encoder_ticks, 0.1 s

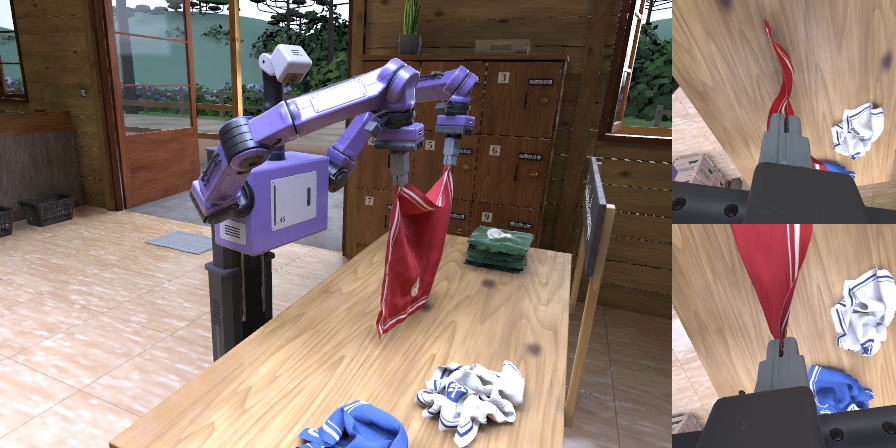R joints 130 23 79 65 -6 -129 -2, 529 -99 1210, 2 16 -99, 100 7 3, 2. L joints 160 27 33 77 11 -113 134, 503 224 1211, 2 -15 -99, 97 -25 6, 2. Torso joints 698. Base. Camera 1024 -1006 1414, -57 77 -29, 80 60 2
3528,2306,2949,2791,1978,585,2027,2,3863,2355,2419,2928,2176,766,3577,2,698,0,0,2048

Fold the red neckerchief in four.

3508,2349,2970,2773,1958,618,1985,0,3806,2363,2444,2848,2194,773,3552,0,697,0,0,2048
